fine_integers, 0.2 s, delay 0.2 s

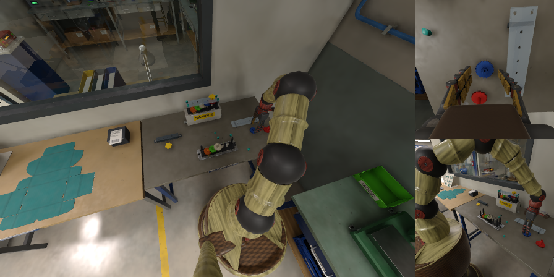R 545 -372 54, 0 0 -100, 100 -3 0, 69. Base. Camera 45 165 892, 51 -16 -84, -31 -95 0
54541,-37218,5375,-22511,-21854,-23,6919,0,0,0

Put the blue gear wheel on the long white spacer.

54521,-37136,2761,-22510,-21850,-24,6920,20,14,0
